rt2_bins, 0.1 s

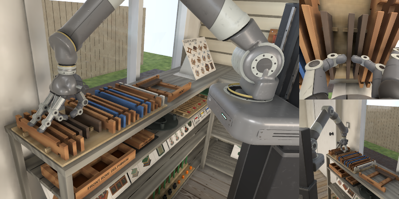R 665 -113 54, 3 4 -100, 63 77 5, 12, tips 0 -19 158, 30 123 158, 0 16 160, -30 122 159. Base. Camera 434 618 448, -9 -92 -39, -100 7 6

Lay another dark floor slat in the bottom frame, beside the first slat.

0 128 128 128 128 128 128 249 128 129 128 128 128 128 128 128 128 128 128 128 128 128 128
